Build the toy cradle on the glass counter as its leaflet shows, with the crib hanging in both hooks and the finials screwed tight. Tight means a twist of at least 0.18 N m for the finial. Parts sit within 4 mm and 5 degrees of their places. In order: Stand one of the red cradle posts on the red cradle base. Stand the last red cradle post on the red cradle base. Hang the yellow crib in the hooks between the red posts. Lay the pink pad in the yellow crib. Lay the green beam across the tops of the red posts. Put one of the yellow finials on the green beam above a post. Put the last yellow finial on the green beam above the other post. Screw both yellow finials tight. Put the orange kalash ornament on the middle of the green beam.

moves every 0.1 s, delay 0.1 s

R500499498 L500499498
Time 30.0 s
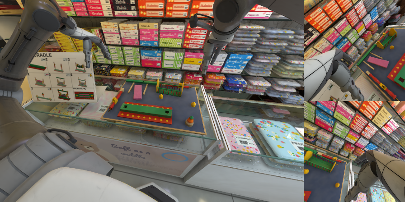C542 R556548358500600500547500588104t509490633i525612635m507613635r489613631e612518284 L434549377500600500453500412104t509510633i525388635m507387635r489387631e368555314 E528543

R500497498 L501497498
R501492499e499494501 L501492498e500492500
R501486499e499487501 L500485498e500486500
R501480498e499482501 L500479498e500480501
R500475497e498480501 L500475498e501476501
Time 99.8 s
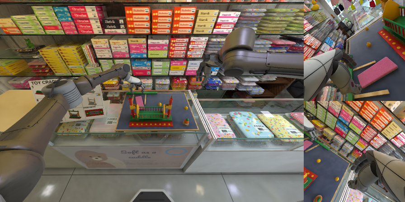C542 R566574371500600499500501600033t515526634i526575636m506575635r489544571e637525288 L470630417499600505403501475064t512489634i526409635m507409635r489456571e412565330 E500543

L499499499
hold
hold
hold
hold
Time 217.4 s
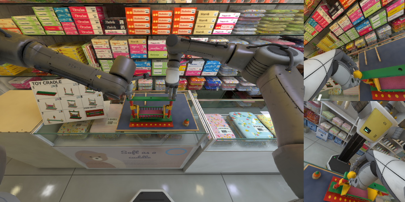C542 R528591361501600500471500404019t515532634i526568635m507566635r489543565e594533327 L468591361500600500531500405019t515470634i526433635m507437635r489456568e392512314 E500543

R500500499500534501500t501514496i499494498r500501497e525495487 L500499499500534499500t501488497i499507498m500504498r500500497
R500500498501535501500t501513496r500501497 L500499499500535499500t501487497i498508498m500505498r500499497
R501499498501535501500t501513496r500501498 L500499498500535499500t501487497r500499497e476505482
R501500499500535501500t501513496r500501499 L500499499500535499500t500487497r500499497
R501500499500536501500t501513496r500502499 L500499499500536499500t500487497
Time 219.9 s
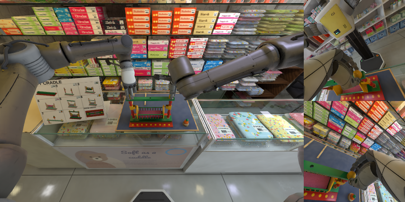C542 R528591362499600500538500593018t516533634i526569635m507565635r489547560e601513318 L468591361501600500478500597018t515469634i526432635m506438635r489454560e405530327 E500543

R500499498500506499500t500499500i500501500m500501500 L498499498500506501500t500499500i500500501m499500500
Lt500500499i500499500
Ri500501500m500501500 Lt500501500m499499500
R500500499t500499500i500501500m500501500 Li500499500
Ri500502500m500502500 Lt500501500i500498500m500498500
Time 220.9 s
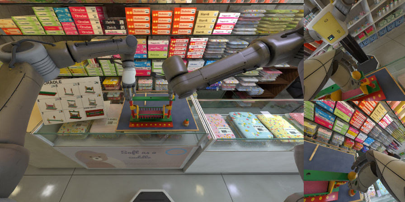C542 R528591362500600500546500589043t514521634i526581635m507580635r489544566e599512319 L468591361500600500487500599044t514480634i526420636m506419635r489456567e407531328 E500543

Rr500500504 Lt500500501i500498500r500500503
Lt500499500
Lr500500501
R500498499500494500500 L500499499500494500500r500500501
R500498499500485500500 L500498499500485500500
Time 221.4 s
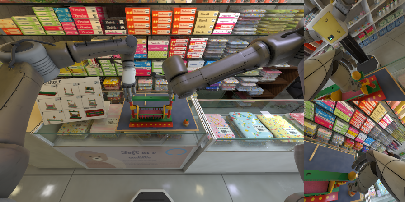C542 R528591362500600500545500589047t513519634i526582635m507582635r489544571e600513318 L468591361500600500485500599048t513481634i526417635m506417635r489457571e406531328 E500543

R500497499500473500500e523504488 L500496498500473500500e484495492
R500496499500462500500 L500495498501462500500e475491487
R500494498500456500500 L500495499501456500500e469491482
R500494498500454501500 L500495499500454499500e467491479
R500496498500454502500 L499496499500455499500e469488477
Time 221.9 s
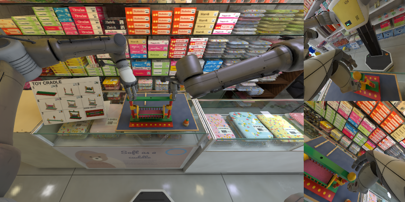C542 R528590362502600499483501599047t513519634i526582635m507582635r489544571e616514309 L468590361499600500429499571048t513481634i526417635m506417635r489457571e391525319 E500543

R500498499500455502500 L499497500501455499500e471484475
R500499499500457501500 L499498499501457499500
R500498500500461501500 L499498499501461499500
R500498500500465501500 L499500499501464499500e490477481
R500498500500466501500e497510508 L499500500501464499500
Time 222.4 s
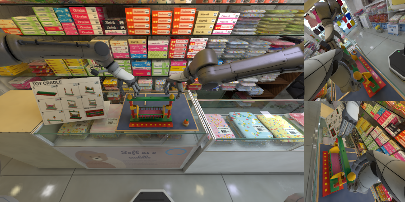C542 R528590362502600500417501556047t513519634i526582635m507582635r489544571e619510303 L468590362499600499400499499048t513481634i526417635m506417635r489457571e380514307 E500543

R500498499500464501500e502533514 L500499500502464500500
R501499498499465501500 L501498500502465500500e513461487
R500499498499469500500 L501498498501469499500e506480492
R499498498499471500500 L501499496501472499500e491510498
R497499498499468500500 L498501497501469500500e487524504
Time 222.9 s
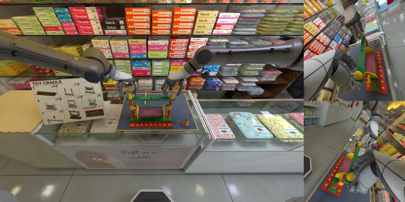C542 R527589362500600501400500497047t513519634i526582635m507582635r489544571e617523311 L468589362499600499420499440048t513481634i526417635m506417635r489457571e380503300 E500543

R498499498499462499500 L497500499501462500500
R499500499499457499500 L499500500501457500500
R501502498499455499500 L501501499501455500500e518504519
R502503498499454499500 L502502499501455500500
R501503498499454499500e457508524 L502502499501455501500e537494526
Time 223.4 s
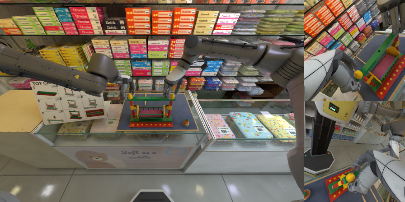C542 R528590361499600501430500428047t513519634i526582635m507582635r489544571e603533323 L468590362501600499485499401048t513481634i526417635m506417635r489457571e385508307 E500543

R500503498499458498500t501503500i500498500m500497500e459502520 L500503498500459502500t500498500i500503500m500502500
R500502498500467498500t501505500i500495500m500495500 L499502498500467502500t501496500i500505500m500504500
R500501498500478498500t501505500 L500501498500478502500i500505500m500504500
R500500498500489498500t501504500i500496500m500496500 L501500498500490502500t501496500i500505500m500504500
Rt500503500i500499500m500498500 L501499498500497501500i500503500m500504500
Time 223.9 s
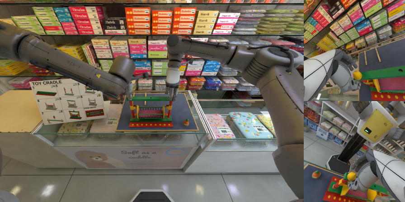C542 R528591361500600500484500401038t514524634i526578635m507578635r489544571e591534329 L468592362501600500543500410040t514478634i526422635m506421635r489457571e399506315 E500543

Rt500499500m499500500 L500499498t500501500i500501500m501500500
Rt499500500m499500500 Lt500497500i500502500m500501500r500500499
Rt500506499i500497500m500497499r500500499 Lt500501500i499500500r499500500
Rt500503500i500498500m501497500r500499500 Lt500497500i500503500m500504500r500500501
Rt501504500i500496500m500496500r500500501 Lt501496500i500505500m500504500r500500501
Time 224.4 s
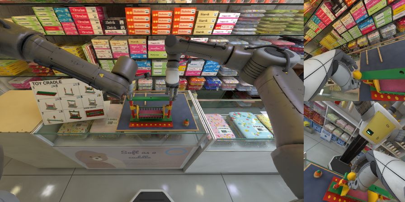C542 R528591361501600500485500401031t515527634i526576635m507575635r489544571e591534329 L468591361500600500545500410035t514476634i525425635m506424635r489457571e399505316 E500543

Rt500503500i500496500m500496500r500500501 Lm500504500
Ri500496500m500496500 Lt501497501i500505500m500504501
Rt501503500i500496500m500496500 Lt500497501i500505500m500504501
Rt500503500i500496500m500496500 Lt501496500i500505500m500505500
Rt500503500i500496500m500496500 Lt500499500i500501500m500506500
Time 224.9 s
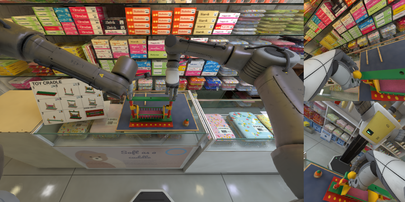C542 R528591361501600500485500401022t515531634i526570635m507569635r489543572e590534329 L468591361500600500544500410024t515471635i526432636m507431636r489457572e399505316 E500543

Rt500499500i500495500m500501500 Lm500506500
Rt500504499i500499499m500499499r500500499 Lm500505500
Rt501511497i499498498m500496498r500500497 Lt501496499i500503499m500501499
R500500499500503500500t501512497i499498499e498497500 L500499499500503500500t501489498i499505499m500503498r500500498
R500500499500508500500t501508498r500500497e502499499 L500500498500508500500t501486497i499506499m500504498r500500497
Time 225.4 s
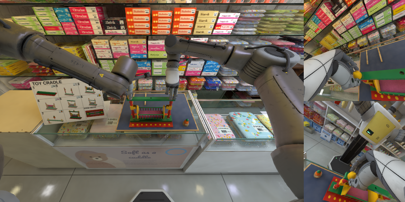C542 R528591361501600500484500401020t516532634i526568635m507568635r489543570e591534329 L468591362500600500544500410021t515471635i526433636m507436636r489457572e399506315 E500543

R500499499500514501500t500508498i499495499r500500497 L500500498500515500500t501487497i499506498m500505498r500500497
R501500498500520501500t500509498m500495499r500500497 L500500498500521500500t501488497i499508498m500506498r500500497
R500500498500525500500t501511497m499494498r500500497e517498492 L500500499500525500500t501487496i499509497r500500497e479506489
R500499499500527500500t501512497i499494499r500501497 L500499499500526500500t501486496m500506497r500500497
R500500499500526500500t501513497r500501497 L500500499500526499500t501484496i498509497m499506497r500499497
